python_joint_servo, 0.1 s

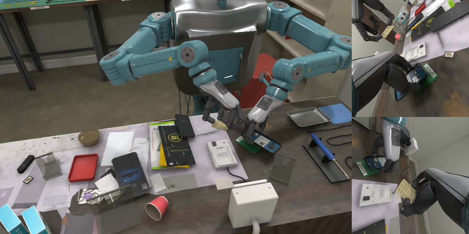R joints 101 36 -66 101 68 -74 6, 631 -115 142, 21 -14 -97, 63 77 2, 24, tips 17 20 107, 17 74 107, 6 44 66. L joints 98 29 -81 101 69 -59 16, 579 19 44, 6 2 -100, -55 84 -2, 45, tips 16 -19 124, 21 -78 125, 4 -79 125. Torso joints 126. Base. Camera 1172 -288 646, -77 7 -63, 13 99 -5
right.servo_j([1.759, 0.632, -1.157, 1.758, 1.181, -1.299, 0.112])
right.gripper.move(0.024)
right.move_thumb(0.017, 0.020, 0.107)
right.move_index(0.017, 0.074, 0.107)
right.move_middle(0.006, 0.044, 0.066)
left.servo_j([1.709, 0.514, -1.413, 1.768, 1.204, -1.038, 0.276])
left.gripper.move(0.045)
left.move_thumb(0.016, -0.019, 0.124)
left.move_index(0.021, -0.078, 0.125)
left.move_middle(0.004, -0.079, 0.125)
torso.move(0.126)
base.move(0.000, 0.000, 0.000)

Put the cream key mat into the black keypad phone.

right.servo_j([1.780, 0.639, -1.159, 1.773, 1.128, -1.346, 0.213])
right.gripper.move(0.010)
right.move_thumb(0.017, 0.022, 0.106)
right.move_index(0.017, 0.071, 0.106)
right.move_middle(0.006, 0.044, 0.065)
left.servo_j([1.709, 0.516, -1.412, 1.771, 1.203, -1.037, 0.277])
left.gripper.move(0.030)
left.move_thumb(0.020, -0.066, 0.103)
left.move_index(0.020, -0.045, 0.115)
left.move_middle(0.004, -0.060, 0.119)
